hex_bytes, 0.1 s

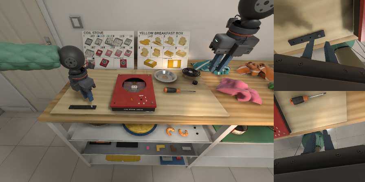R 309 212 379, 0 99 14, 100 0 -2, 21. L -244 384 391, 0 100 0, 86 0 -52, 29. Base. Camera 476, 0 66 75, 100 0 0

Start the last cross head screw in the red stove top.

800800800800800800CFF7FD7FC868800800800BC8800800800
